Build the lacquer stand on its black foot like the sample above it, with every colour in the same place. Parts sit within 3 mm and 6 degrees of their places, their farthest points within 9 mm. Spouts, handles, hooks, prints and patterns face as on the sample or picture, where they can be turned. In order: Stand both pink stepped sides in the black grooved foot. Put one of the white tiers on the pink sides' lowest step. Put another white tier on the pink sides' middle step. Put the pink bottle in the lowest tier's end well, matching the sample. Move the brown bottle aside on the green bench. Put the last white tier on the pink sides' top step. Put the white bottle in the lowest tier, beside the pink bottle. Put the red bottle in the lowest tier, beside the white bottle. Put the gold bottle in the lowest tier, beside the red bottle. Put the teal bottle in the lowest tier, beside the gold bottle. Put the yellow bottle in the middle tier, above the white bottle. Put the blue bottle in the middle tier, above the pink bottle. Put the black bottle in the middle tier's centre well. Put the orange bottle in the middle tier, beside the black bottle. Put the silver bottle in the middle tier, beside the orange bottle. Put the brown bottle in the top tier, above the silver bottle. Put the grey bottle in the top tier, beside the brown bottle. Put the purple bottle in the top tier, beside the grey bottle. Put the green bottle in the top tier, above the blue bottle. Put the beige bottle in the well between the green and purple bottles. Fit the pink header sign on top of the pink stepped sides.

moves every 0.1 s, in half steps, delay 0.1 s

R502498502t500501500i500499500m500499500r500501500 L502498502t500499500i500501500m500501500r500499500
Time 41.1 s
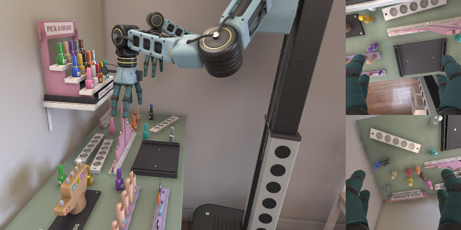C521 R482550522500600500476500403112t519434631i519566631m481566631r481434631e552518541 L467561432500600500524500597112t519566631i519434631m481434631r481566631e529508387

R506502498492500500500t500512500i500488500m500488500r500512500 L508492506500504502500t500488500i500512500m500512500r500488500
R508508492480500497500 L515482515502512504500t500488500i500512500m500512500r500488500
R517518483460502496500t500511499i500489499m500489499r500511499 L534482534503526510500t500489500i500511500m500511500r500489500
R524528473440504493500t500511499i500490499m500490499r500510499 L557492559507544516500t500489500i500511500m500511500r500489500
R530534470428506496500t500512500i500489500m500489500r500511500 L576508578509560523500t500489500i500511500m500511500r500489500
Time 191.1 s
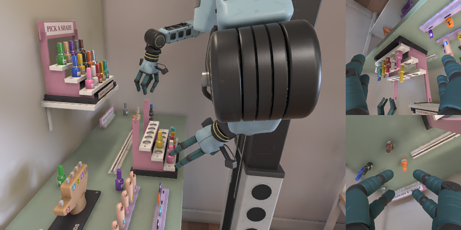C521 R475568508483598514435500424028t519478631i519522631m481522631r481478631e547490535 L520582398463577552419500442112t519566631i519434631m481434631r481566631e521504304

R509546642512582507500
R511548641512582505500
R513548639512582505500
R514550636511582504500
R514554635511584502500
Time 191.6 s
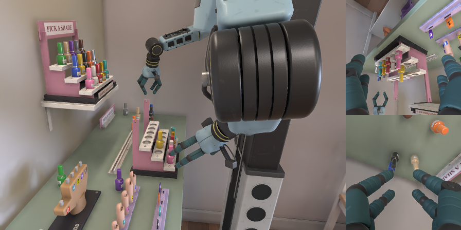C521 R476576534490596527406500465028t519478631i519522631m481522631r481478631e550493533 L520582398463577552419500442112t519566631i519434631m481434631r481566631e521504304

R513564622508578500500
R511580606506568501500
R510586578506552501500
R507580546504532501500
R504560518
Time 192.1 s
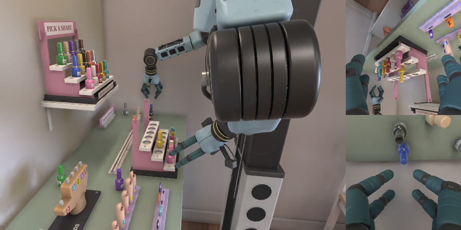C521 R478590557504594533401500512028t519478631i519522631m481522631r481478631e544503527 L520582398463577552419500442112t519566631i519434631m481434631r481566631e521504304

R500536502502506500500
hold
hold
hold
R501500498
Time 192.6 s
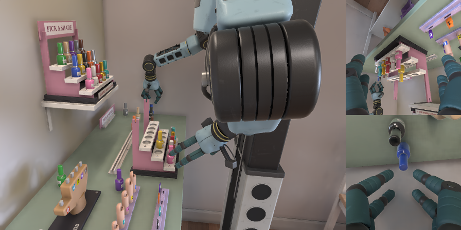C521 R479596559506594534401500517028t519478631i519522631m481522631r481478631e540508524 L520582398463577552419500442112t519566631i519434631m481434631r481566631e521504304

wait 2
R501516498500508500500t500511500i500489500m500489500r500511500
R501532496500514500500t500506498i500491497m500490497r500508498
R501534496500514500500t500504500i500496500m500496500r500503500
R499522496t500504500i500496500m500495500r500504500
R501512498t500503501m500497501r500503501
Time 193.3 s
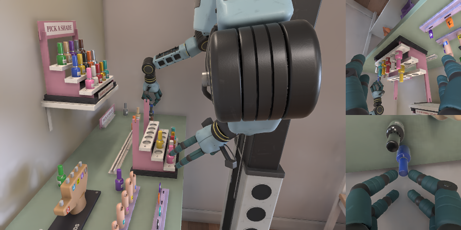C521 R479600558508594533403500522014t519484630i519515630m481514630r481485630e538510522 L520582398463577552419500442112t519566631i519434631m481434631r481566631e521504304

R501504498t500504500i500496500
Rt500506498i500491497m500492497r500507497
R501496498t500513493i500480490m500481490r500518490
R500478498t500516491i500475486m500478487r500522487
R500450498500498500500t500513494i500478489m500486492r500514493
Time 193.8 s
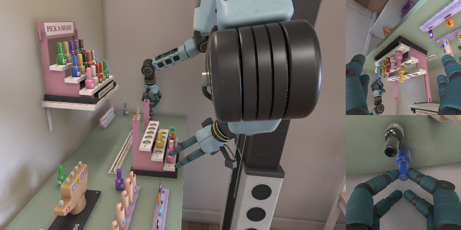C521 R479601558508594533403500524009t519488631i519513631m481506628r481493628e537511521 L520582398463577552419500442112t519566631i519434631m481434631r481566631e521504304

R500412492500494500500t500514494i500477489m500486492r500514493
R502380481502488500500t500516494i500475487m500483491r500517492
R501362461502476500500t500516493r500517491
R500358440504464499500m500484491
R497366418504450499500t500514493i500477488m500485491r500515492
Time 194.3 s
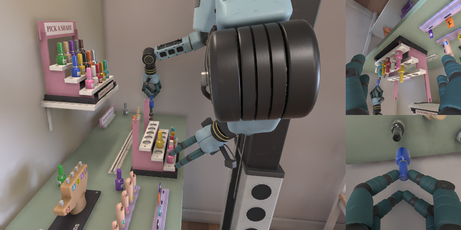C521 R479585556506594534402500518008t519488630i519513631m481505628r481494628e545503527 L520582398463577552419500442112t519566631i519434631m481434631r481566631e521504304

R493378401504438499500t500513494i500478489m500486492r500513493
R489394387502426500500t500513495i500479490m500487493r500512494
R483408379500416498500t500512495i500480490m500488493
R480426373500408498500
R475442368498402499500i500480491m500488494r500511494
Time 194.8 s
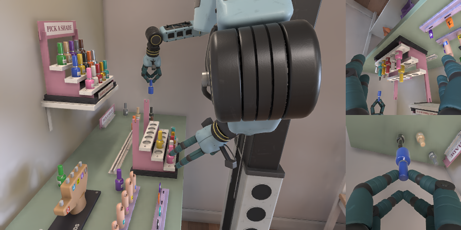C521 R477561537491593536403500476008t519488630i519513631m481505628r481494628e554489533 L520582398463577552419500442112t519566631i519434631m481434631r481566631e521504304

R472456365497398497500t500512495i500481491m500489494
R468468366495396497500
R466480368495396495500
R468488374495400495500
R469496380497402495500e433496512
